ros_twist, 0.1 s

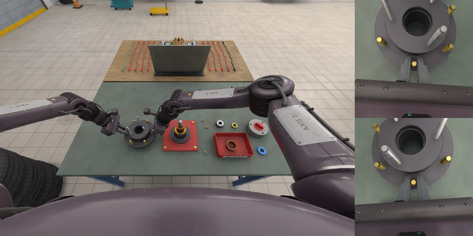R 471 138 65, -2 50 -87, 100 2 -1, 11. L 468 285 65, 0 -50 -87, -100 -2 1, 11. Base. Head 0 55. Camera 137 7 683, 56 0 -83, 0 -100 0

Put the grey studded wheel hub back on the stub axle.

right_twist: {linear: {x: 0.000, y: -0.083, z: 0.197}, angular: {x: 0.00, y: 0.00, z: 0.00}}
right_gripper: {position: 0.000}
left_twist: {linear: {x: -0.002, y: -0.068, z: 0.200}, angular: {x: 0.00, y: 0.00, z: 0.00}}
left_gripper: {position: 0.000}
cmd_vel: {linear: {x: 0.000, y: 0.000}, angular: {z: 0.00}}
head: {pan: 0.00, tilt: 0.00}
